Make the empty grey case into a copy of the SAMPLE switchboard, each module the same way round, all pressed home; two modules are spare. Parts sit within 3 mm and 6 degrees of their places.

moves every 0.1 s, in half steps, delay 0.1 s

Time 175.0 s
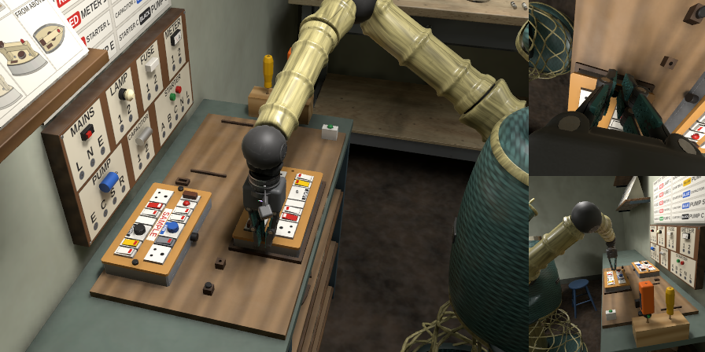C538 R500720479500600500403500525012e553629582

hold
hold
hold
hold
hold
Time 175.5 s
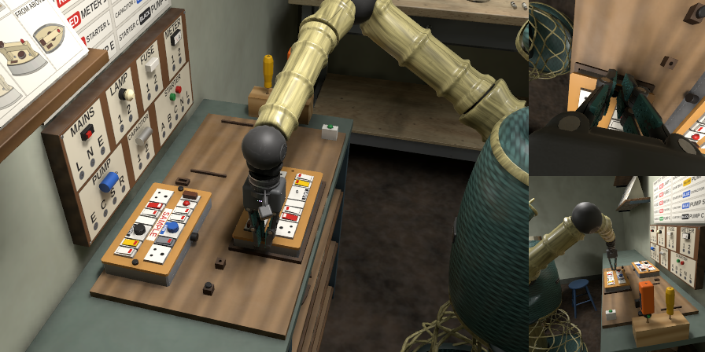C538 R500720479500600500403500526012e553629582

R502506499
R500512500
R500514500
R500514500
R500516500
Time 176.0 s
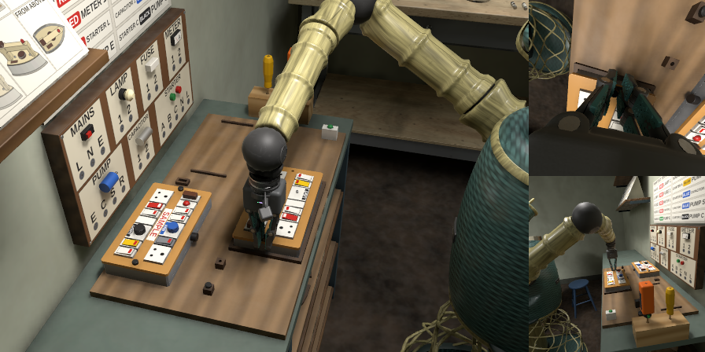C538 R501721479500600500403500526012e553629582

R500516500
R500516500
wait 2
R500508500500500500510
R500500500
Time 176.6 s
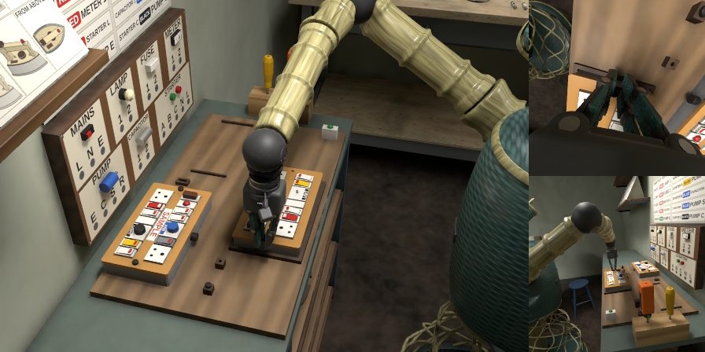C538 R500722479500600500403500526012e553629581

hold
hold
hold
hold
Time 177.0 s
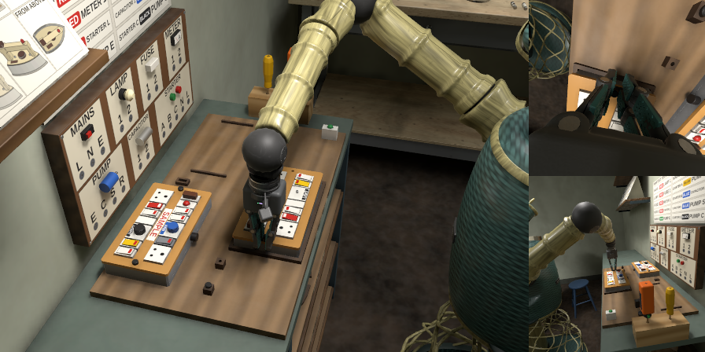C538 R500722479500600500403500526020e553629582

hold
hold
R500490500
R499480498
R499466498
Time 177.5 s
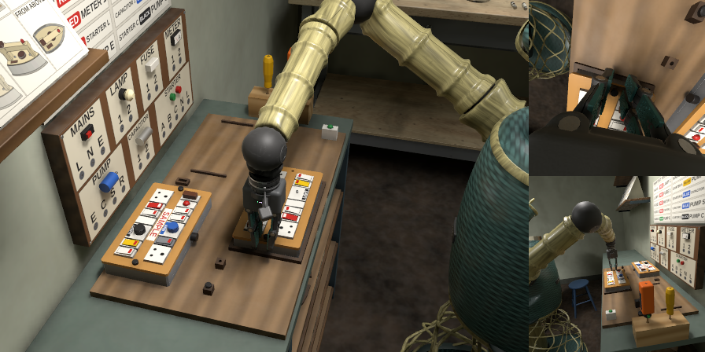C538 R500720479500600500403500526023e553629582

R496462495500500500503e507490502
R482468487
R467482474
R445492455
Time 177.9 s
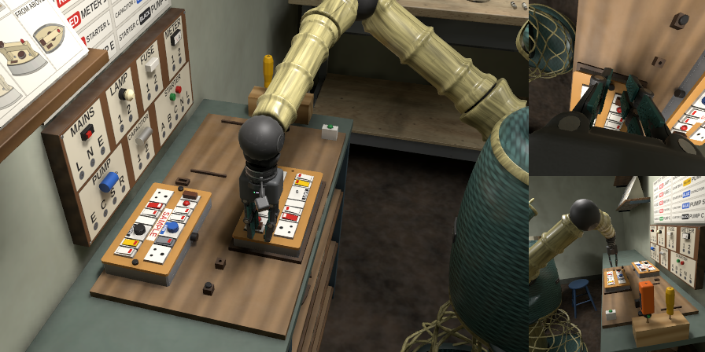C538 R498713477499600500403499526026e554626581

R426498440e455520431
R417502433500502500500e450528423
R415508433e453530419
R430518443e461530429
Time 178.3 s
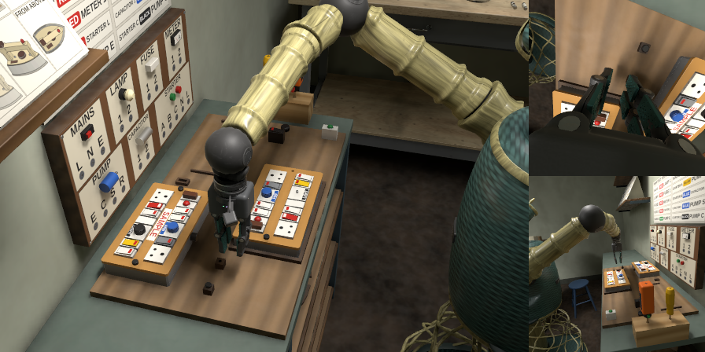C538 R482713464501600500404501526026e545630567

R447526456
R467526476
R484520491
R495512498
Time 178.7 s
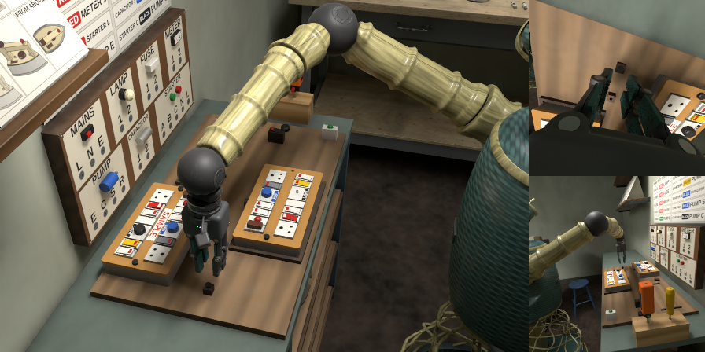C538 R472718456501600500404501526026e538636554

R499506498
hold
hold
hold
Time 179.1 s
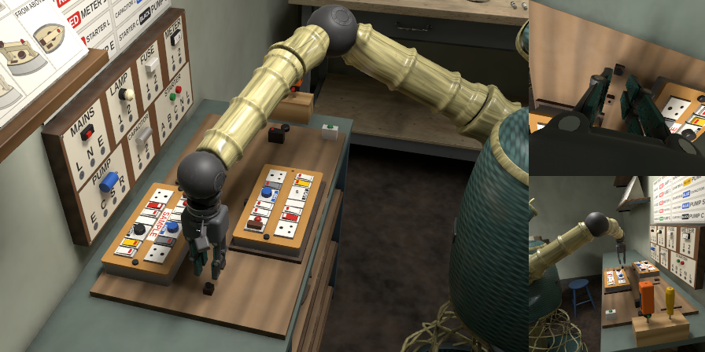C538 R472719456500600500404500526026e538636554

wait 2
R500512500
R500524500
R500532500
R500532500e493518503
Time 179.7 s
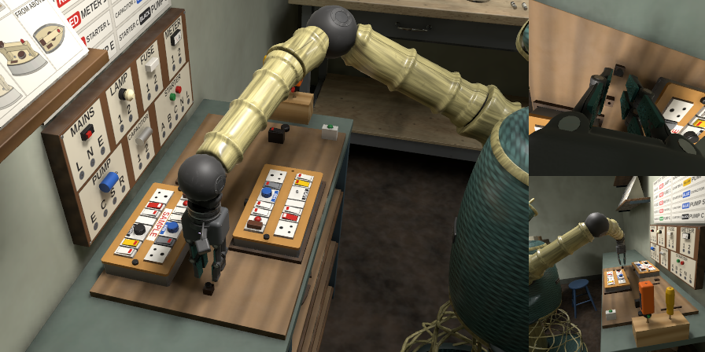C538 R472721456500600500404500526026e537637554

R502526499e493518503
R502516499
R500508500
R500504500
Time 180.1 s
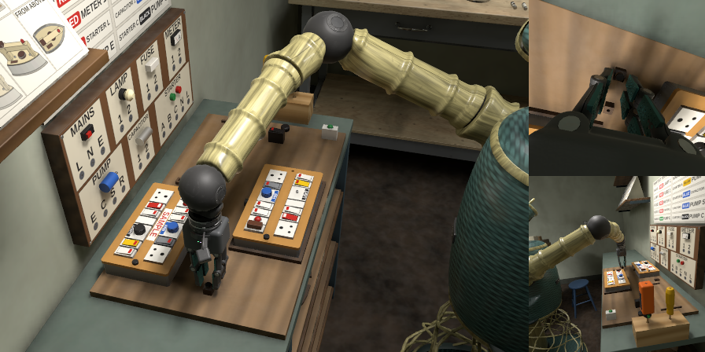C538 R472727456500600500404500527026e536640554

R500502500
R502500499500500500474
hold
R500500500
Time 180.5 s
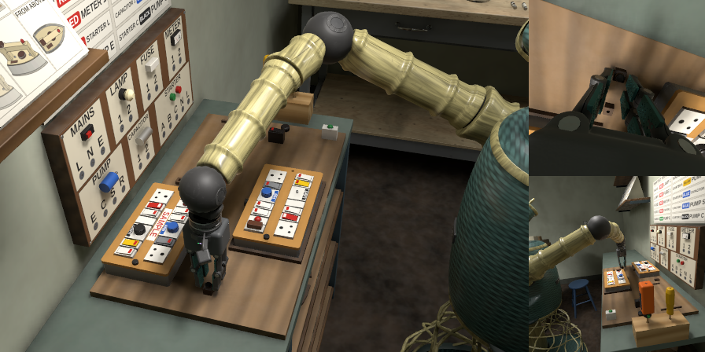C538 R472728456500600500404500527021e536640554

hold
hold
hold
R500490500
R500478500
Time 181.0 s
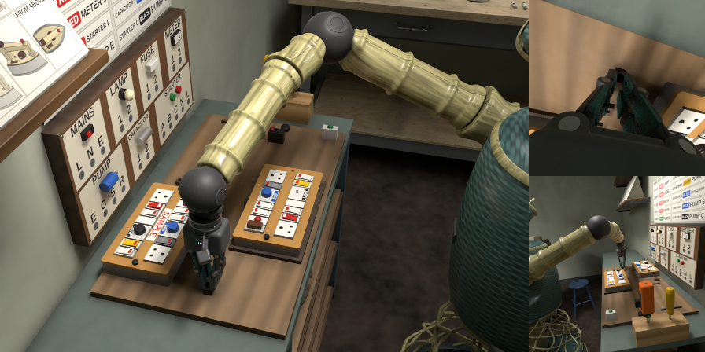C538 R472727456500600500404500527012e536640554

R500460500
R504446505e512478508
R510434520e519472523
R518434538e527468539
